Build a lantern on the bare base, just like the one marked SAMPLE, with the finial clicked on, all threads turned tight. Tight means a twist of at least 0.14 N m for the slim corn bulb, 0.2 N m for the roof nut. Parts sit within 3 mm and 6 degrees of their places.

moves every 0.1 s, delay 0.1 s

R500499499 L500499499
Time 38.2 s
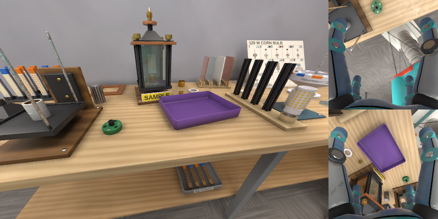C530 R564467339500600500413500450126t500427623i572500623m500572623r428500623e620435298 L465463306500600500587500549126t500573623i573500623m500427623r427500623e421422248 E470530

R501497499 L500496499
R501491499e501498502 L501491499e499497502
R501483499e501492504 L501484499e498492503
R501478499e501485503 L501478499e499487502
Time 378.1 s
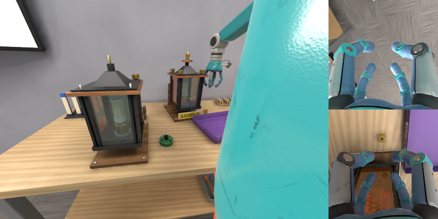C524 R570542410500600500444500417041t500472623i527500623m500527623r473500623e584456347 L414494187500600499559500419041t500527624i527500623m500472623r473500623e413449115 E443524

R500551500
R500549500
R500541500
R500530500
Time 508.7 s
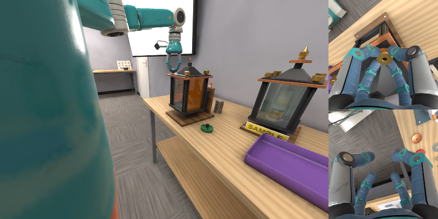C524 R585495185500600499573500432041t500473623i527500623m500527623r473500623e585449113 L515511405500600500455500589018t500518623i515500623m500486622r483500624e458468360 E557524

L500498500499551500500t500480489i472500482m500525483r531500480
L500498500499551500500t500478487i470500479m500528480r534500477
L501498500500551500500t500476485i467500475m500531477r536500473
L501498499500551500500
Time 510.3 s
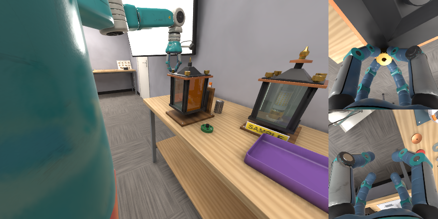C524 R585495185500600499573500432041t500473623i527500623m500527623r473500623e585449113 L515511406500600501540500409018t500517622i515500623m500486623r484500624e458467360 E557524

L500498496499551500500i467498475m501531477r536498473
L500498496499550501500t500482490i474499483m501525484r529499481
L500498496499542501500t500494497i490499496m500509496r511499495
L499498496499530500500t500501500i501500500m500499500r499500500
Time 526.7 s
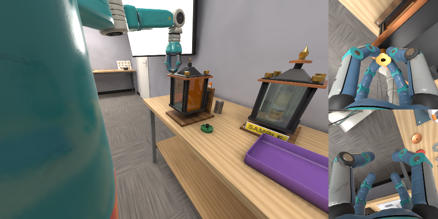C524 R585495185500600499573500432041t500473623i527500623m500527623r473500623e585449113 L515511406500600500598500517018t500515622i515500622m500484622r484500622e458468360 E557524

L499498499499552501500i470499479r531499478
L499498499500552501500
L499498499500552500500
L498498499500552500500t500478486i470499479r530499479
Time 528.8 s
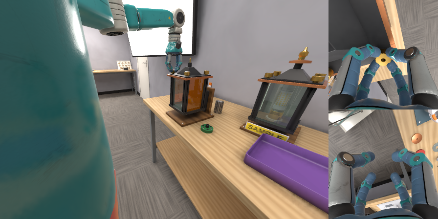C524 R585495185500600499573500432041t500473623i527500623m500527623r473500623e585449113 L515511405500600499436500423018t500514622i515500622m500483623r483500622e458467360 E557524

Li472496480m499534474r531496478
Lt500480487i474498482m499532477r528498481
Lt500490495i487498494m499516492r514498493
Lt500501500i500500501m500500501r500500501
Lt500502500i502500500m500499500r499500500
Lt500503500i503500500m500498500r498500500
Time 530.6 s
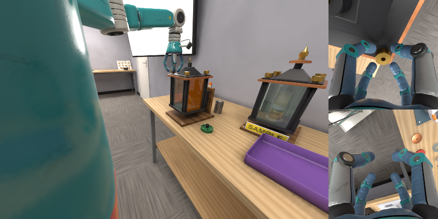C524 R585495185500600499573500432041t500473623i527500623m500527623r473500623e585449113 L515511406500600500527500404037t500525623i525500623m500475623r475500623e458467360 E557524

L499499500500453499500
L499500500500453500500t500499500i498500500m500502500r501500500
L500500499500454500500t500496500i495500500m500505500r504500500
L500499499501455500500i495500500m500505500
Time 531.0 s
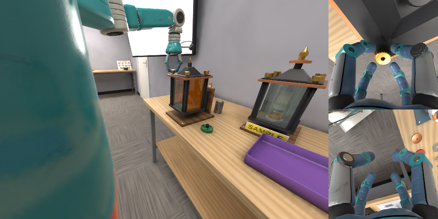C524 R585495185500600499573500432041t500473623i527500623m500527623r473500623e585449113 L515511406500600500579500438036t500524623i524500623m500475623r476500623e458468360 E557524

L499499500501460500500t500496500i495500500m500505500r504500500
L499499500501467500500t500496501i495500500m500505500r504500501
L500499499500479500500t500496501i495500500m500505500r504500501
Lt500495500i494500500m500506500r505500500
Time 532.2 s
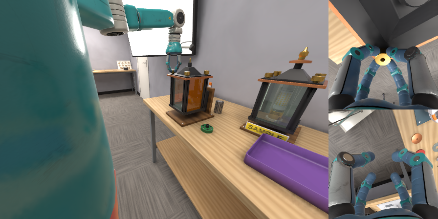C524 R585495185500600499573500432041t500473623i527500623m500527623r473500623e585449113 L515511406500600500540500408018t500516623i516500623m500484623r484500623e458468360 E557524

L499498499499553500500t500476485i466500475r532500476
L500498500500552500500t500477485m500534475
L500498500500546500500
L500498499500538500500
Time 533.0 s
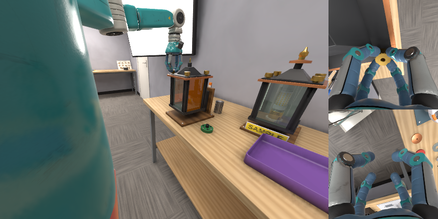C524 R585495185500600499573500432041t500473623i527500623m500527623r473500623e585449113 L515511406500600500448500414018t500515622i516500623m500484623r485500623e458467360 E557524

R508512498500493500500t500493500i506500500m500506500r494500500 Lt500485491i476500486m500524485r523500486
R517526496500486500500t500485500i515500500m500514500r485500500 L500498500t500496499i494500498m500506498r506500498
R523536493500480500500t500485500i515500500m500514500 L500496499t500501500i501500500m500499500r499500500
R526541493500477500500 L499492499t500502500i502500500m500498500r498500500
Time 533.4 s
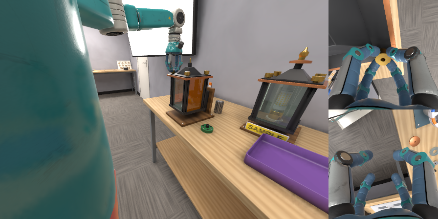C524 R592506184500600500585500447063t500461623i537500623m500537623r462500623e584452112 L515511406500600500448500414021t500517623i517500624m500483624r483500624e458467360 E557524

R528544492500476500500r495500500 L499482497t500503499i503500499m500497499r498500499
R528545492500475500500 L498474491500501500500t500505499i505500499m500495499r495500499
R528544492500475499500 L495478475t500509500i509500500m500491500r491500500
R528544493500475499500m500501500 L491486460i508500500
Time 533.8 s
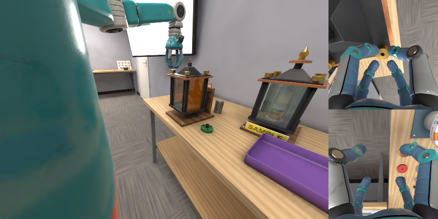C524 R604526180500600499598500482071t500457623i542500623m500542623r458500623e586459112 L514503400500600500447500415031t500522622i522500623m500478623r478500623e454464360 E557524

R527544493500475500500 L489491452m500495500
R528544492500475500500 L490493450
R529545492500475499500 L491494450
R528544493500475499500 L491495451r499500500
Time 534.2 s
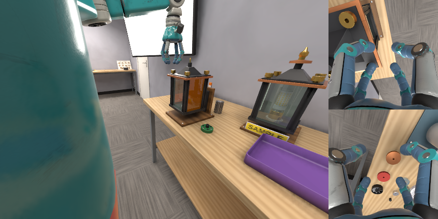C524 R616544177499600499599501515072t500457623i542500623m500542623r458500623e590469114 L510500382500600501447501415040t500527623i527500623m500473623r473500623e441460358 E557524

R527543493500476500500e509522510 L490494451
R527542493500477500500e509521512 L490494450
R523535494501480499500 L490494450
R516526495500485499500 L490495451
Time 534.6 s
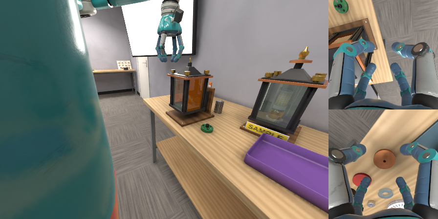C524 R629566174500600500586500552072t500457623i542500623m500542623r458500623e594478119 L505498357500600500447500415041t500527623i527500623m500473623r473500623e433455355 E557524

R509514497500491500500 L490495450
L491494450
L491494451
R499498500 L491495455
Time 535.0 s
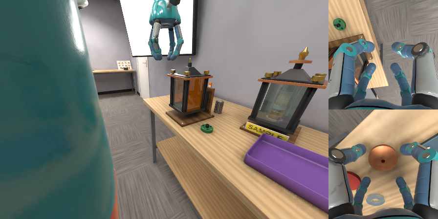C524 R631570173499600500581500558072t500457623i542500623m500542623r458500623e595481121 L501495335500600500447500415041t500527623i527500623m500473623r473500623e431453353 E557524

L493495462
L494496471500500500500
L497497484
hold
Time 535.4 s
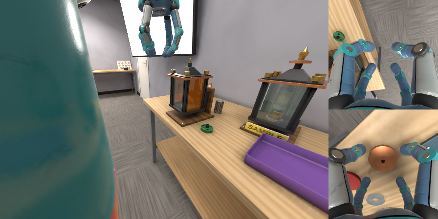C524 R631570173500600500581500558072t500457623i542500623m500542623r458500623e595481121 L498494323500600501447501415041t500527623i527500623m500473623r473500623e433452354 E557524

hold
hold
L499499500
hold
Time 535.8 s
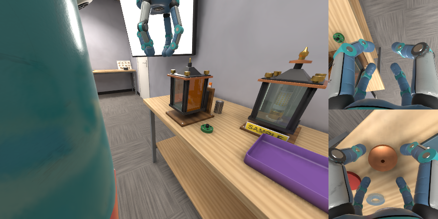C524 R631570173500600500581500558072t500457623i542500623m500542623r458500623e595481121 L498494323500600500447500415041t500527623i527500623m500473623r473500623e433452354 E557524

R500503499t500503500i496500499m500496499r505500499
R501510498t500511499i485500497m500485497r515500497
R501515498t500505500i494500499m500494499r506500499
R501516498t500499501i503500501m500503501r497500501
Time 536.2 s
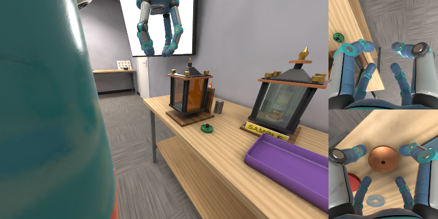C524 R632574173500600500581500558056t500464622i533500621m500533621r467500622e595483121 L498494323500600500447500415041t500527623i527500623m500473623r473500623e433452354 E557524

R500511499t500495501
Rr494500501
R499502500
Rr496500501
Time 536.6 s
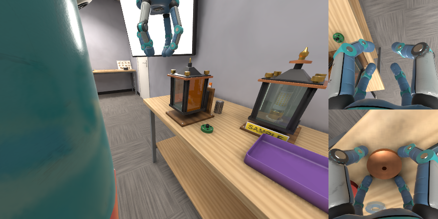C524 R632576173500600500581500558066t500460623i538500623m500539623r462500623e596485122 L498494323500600500447500415041t500527623i527500623m500473623r473500623e433452354 E557524

Rt500499500i504500501m500503501r495500501
Rt500505500i496500500m500496500r504500500
R499501500m500495500
Rt500505500r505500500
Rt500505500i495500500m500495500r505500500
Rt500505500i496500500m500495500r505500500
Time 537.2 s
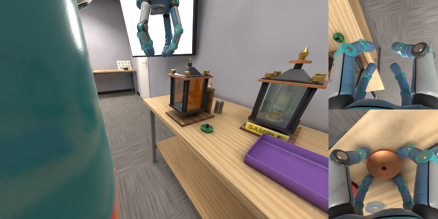C524 R632576173500600500581500558058t500464623i535500623m500536623r465500623e596485122 L498494323500600500447500415041t500527623i527500623m500473623r473500623e433452354 E557524

Rt500505500i496500500m500495500r505500500
Rt500506500i496500500m500495500r505500500
Ri501500500m500495500r500500501
Rt500507498i491500498m500490498r510500498
Rt500521491i471500488m500471487r529500487
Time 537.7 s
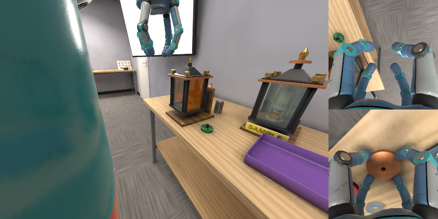C524 R632576173500600500581500558050t500468624i532500623m500532623r469500623e596485122 L498494323500600500447500415041t500527623i527500623m500473623r473500623e433452354 E557524

Rt500532482i457500474m500458473r543500472
Rt500534480i455500469m500455468r545500468
Rm500455469r544500469
Ri456500470
Rr544500470
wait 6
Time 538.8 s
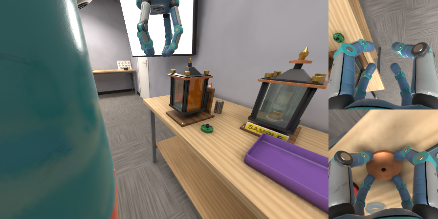C524 R632576173500600500581500558047t500470622i531500622m500531622r470500622e596485122 L498494323500600500447500415041t500527623i527500623m500473623r473500623e433452354 E557524

hold
R499496500
R499491500
R500484500
R500480499
R499484500
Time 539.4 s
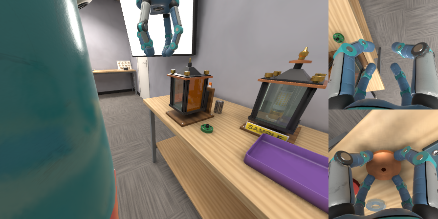C524 R632571173500600500581500558047t500470622i531500622m500531622r470500622e595482120 L498494323500600500447500415041t500527623i527500623m500473623r473500623e433452354 E557524

R499492500
hold
hold
R501484504
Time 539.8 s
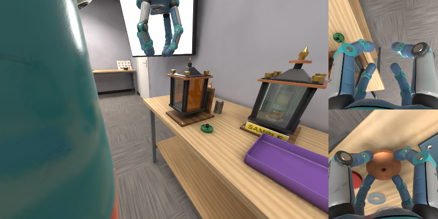C524 R631569173500600500581500558047t500470622i531500622m500531622r470500622e595481120 L498494323500600500447500415041t500527623i527500623m500473623r473500623e433452354 E557524

R503469508
R504457512
R504450514
R504447514
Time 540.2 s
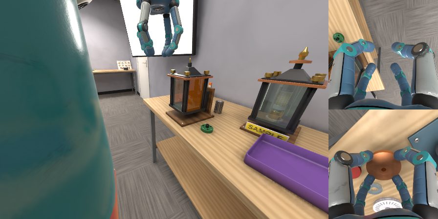C524 R633552178500600500581500558047t500470622i531500622m500531622r470500622e595474120 L498494323500600500447500415041t500527623i527500623m500473623r473500623e433452354 E557524

R504447514e502480505
R504448514e504481508 Le498496498
R504448515
R505448515
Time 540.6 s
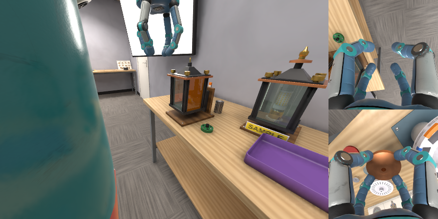C524 R636529184500600500581500558047t500470622i531500622m500531622r470500622e597466123 L498494323500600500447500415041t500527623i527500623m500473623r473500623e433451354 E557524

R505447515
R505446515
R504448515
R505449516
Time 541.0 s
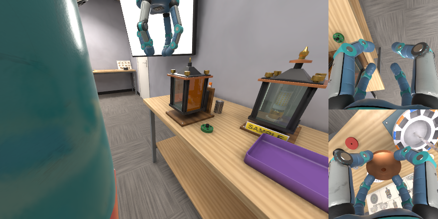C524 R638506191500600500581500558047t500470622i531500622m500531622r470500622e600460130 L498494323500600500447500415041t500527623i527500623m500473623r473500623e433451354 E557524

R505451517
R506462518i456501470r544501469
R506473517i456501470r544501469e506488523
R503486510i456501470r544501469
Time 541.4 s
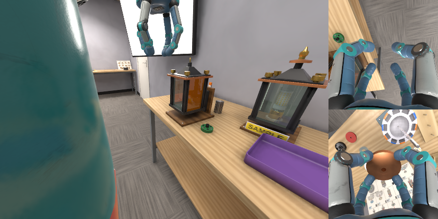C524 R641490198500600500581500558047t500470622i531500622m500531622r470500622e603455140 L498494323500600500447500415041t500527623i527500623m500473623r473500623e433451353 E557524

R500494503i456501470r544501469
Ri456501470r544501469
Ri456501470r544501469
Ri456502470r544501469
Ri456502470r544502469 B500500504
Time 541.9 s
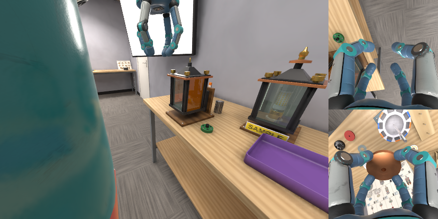C524 R641488200500600500581500558047t500470622i531500622m500531622r470500622e603454141 L498494323500600500447500415041t500527623i527500623m500473623r473500623e433451353 E557524

Ri456502470r544502469 B501500510
Ri456502470r544502469 B502501520
Ri456502470r544502469 B502501528
R499499501i456502470r544502469 B503502533
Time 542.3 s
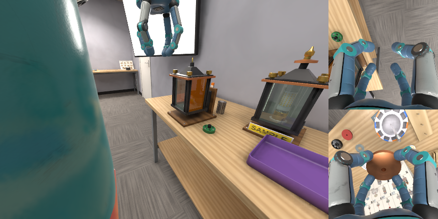C524 R641488200500600500581500558047t500470622i531500622m500531622r470500622e603454141 L498494323500600500447500415041t500527623i527500623m500473623r473500623e433451354 E557524

R500499501i456502470r544502469 L499499500 B504503539
Ri456502470r544502469 B504504545
Ri456502470r544502469 L499499500 B504505551
R499498500i456502470r544502469 B505507555
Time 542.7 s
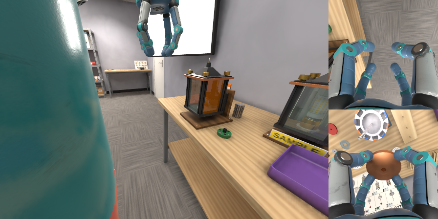C524 R642488200500600500581500558047t500470622i531500622m500531622r470500622e605455144 L498494323500600500447500415041t500527623i527500623m500473623r473500623e430451352 E557524

Ri456502470r544502469 B506509559
Ri456502470r544502469 B507511563
Ri456502470r544502469 B508513567
Ri456502470r544502469 L499499500 B509515568
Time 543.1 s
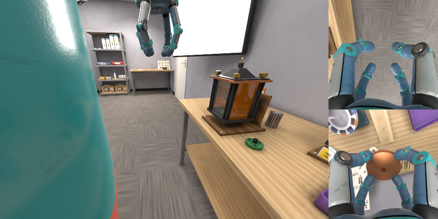C524 R642488200500600500581500558047t500470622i531500622m500531622r470500622e603455142 L498494323500600500447500415041t500527623i527500623m500473623r473500623e433451353 E557524

Ri456502470r544502470 B510517567
R500499501500499500500i456502470r544502470 B510519570
Ri456502470r544502470 B511522566
Ri456502470r544502469 B511524565
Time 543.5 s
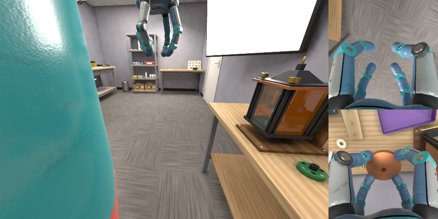C524 R642488201500600500581500559047t500470622i531500622m500531622r470500622e603455142 L498494323500600500447500415041t500527623i527500623m500473623r473500623e432451353 E557524

Ri456502470r544502470 B510526562
Ri456502470r544502470 B510529560
Rt500532482i456502470r544502470 B509531556
Ri456502470r544502470 B508533553
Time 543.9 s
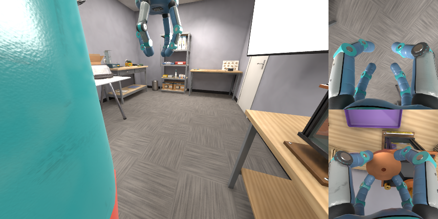C524 R642488200500600500581500559047t500470622i531500622m500531622r470500622e603455142 L498494323500600500447500415041t500527623i527500623m500473623r473500623e432451353 E557524

Ri456502470r544502470 B508536551
R499498499i456502470r544502470 B508538549
Ri456502470r544502470 L500499501 B507540544
R499499500i456502470r544502470 B506542539
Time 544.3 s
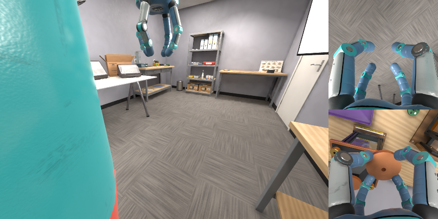C524 R642488200500600500581500559047t500470622i531500622m500531622r470500622e606455145 L498494323500600500447500415041t500527623i527500623m500473623r473500623e430451352 E557524

Ri456502470r544502470 B505544531
Ri456503470r544503470 B503546526
Ri456503470r544503470 B502548520
R499498499i456503470r544503470 B502549513
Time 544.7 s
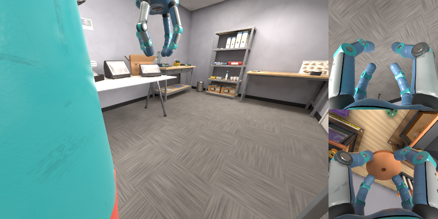C524 R641488200500600500581500559047t500470622i531500622m500531622r470500622e605455144 L498494323500600500447500415041t500527623i527500623m500473623r473500623e431451353 E557524

Ri456503470r544503470 L500499500 B500551505
Ri456503470r544503470 B499552498
R499498497501501500500i456503470r544503470 B498552497
Ri456503470r544503470
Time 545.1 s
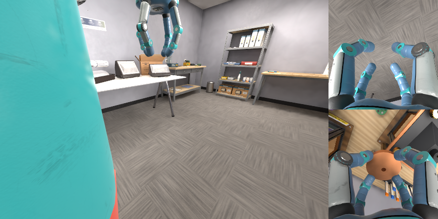C524 R641488200500600500581500558047t500470622i531500622m500531622r470500622e603455142 L498494323500600500447500415041t500527623i527500623m500473623r473500623e432451353 E557524

Ri456503470r544503470 L500499499
Ri456503470m501455469r544503470
Ri456503470m501455469r544503470
Ri456503470m501455469r544503470
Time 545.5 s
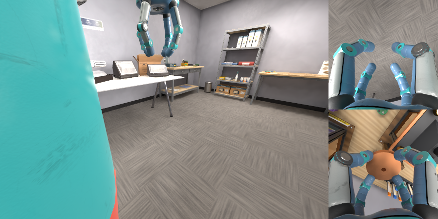C524 R641488200500600500581500558047t500470622i531500622m500531622r470500622e603455142 L498494323500600500447500415041t500527623i527500623m500473623r473500623e433451354 E557524

Ri456503470m501455469r544503470 L499499500
Ri456503470m501455469r544503470
Ri456503470m501455469r544503470
Ri456503470m501455469r544503470
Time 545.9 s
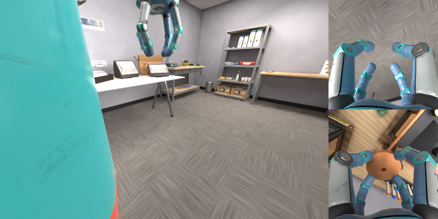C524 R641488200500600500581500558047t500470622i531500622m500531622r470500622e603455141 L498494323500600500447500415041t500527623i527500623m500473623r473500623e432451353 E557524

Ri456503470m501455469r544503470
Ri456503470m501455469r544503470 B500500500 E498500
Ri456503470m501455469r544503470 E485500
Ri456503470m501455469r544503470 E460500
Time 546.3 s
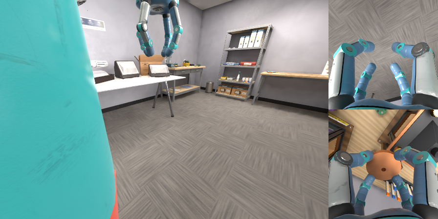C524 R642488202500600500580500560047t500470622i531500622m500531622r470500622e604454143 L496494323500600500449500414041t500527623i527500623m500473623r473500623e430451352 E556524

R498498502i456503470m501455469r544503470 L496499499 E430500
Ri456503470m501455469r544503470 L494498498 E399500
R499499499i456503470m501455469r544503470 E373500
Ri456503470m501455469r544503470 L502499501 E354500
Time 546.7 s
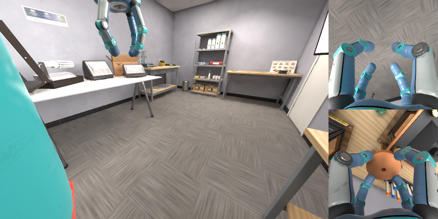C524 R643488247500600500558500581047t500470622i531500622m500531622r470500622e625455180 L467494317500600500477500403041t500527623i527500623m500473623r473500623e395451325 E539524

R500499499i456503470m501455469r544503470 E344500
Ri456503470m501455469r544503470 E342500
Ri456503470m501455469r544503470 E348500
R501499499i456503470m501455469r544503470 L501499500 E364500
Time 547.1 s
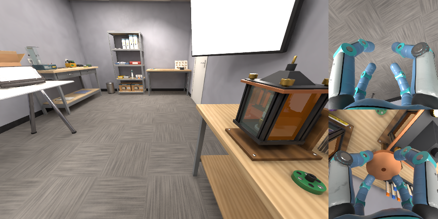C524 R589488340500600500486500599047t500470622i531500622m500531622r470500622e624455279 L414494270500600500551500414041t500527623i527500623m500473623r473500623e357451226 E495524

R501499500i456503470m501455469r544503470 L500499501 E386500
Ri456503470m501455469r544503470 E414500
Ri456503470m501455469r544503470 E448500
Ri456503470m501455469r544503470
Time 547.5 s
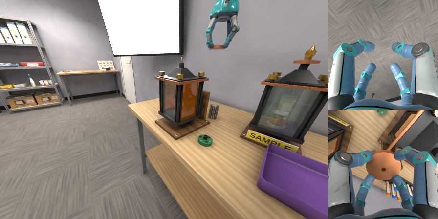C524 R535488367500600500446500584047t500470622i531500622m500531622r470500622e591455326 L404494231500600500582500442041t500527623i527500623m500473623r473500623e371451167 E470524

Ri456503470r544503470
Ri456503470r544503470
Ri456503470r544503470
Ri456503470r544503470
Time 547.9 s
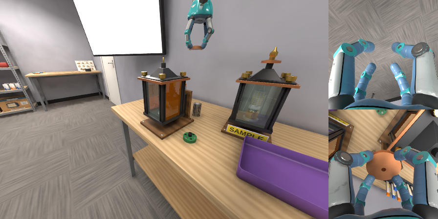C524 R531488368500600500444500583047t500470622i531500622m500531622r470500622e588455329 L404494228500600500584500445041t500527623i527500623m500473623r473500623e373451163 E469524

Ri456503470r544503470
Ri456503470r544503470
R491499502i456503469m501455468r544503470
R480500505i456503469m501455468r544503470
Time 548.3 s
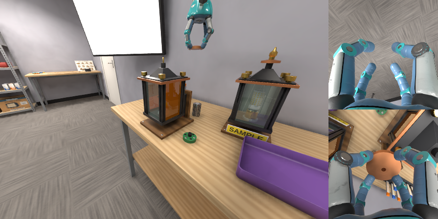C524 R530488368500600500444500583047t500470622i531500622m500531622r470500622e586455329 L404494228500600500584500445041t500527623i527500623m500473623r473500623e373451163 E469524

R469501509i456503469m501455468r544503470
R461502512i456503470m501455468r544503470
R458502513i456503470m501455468r544503470
R459502512500501500500i456503470m501455468r544503470
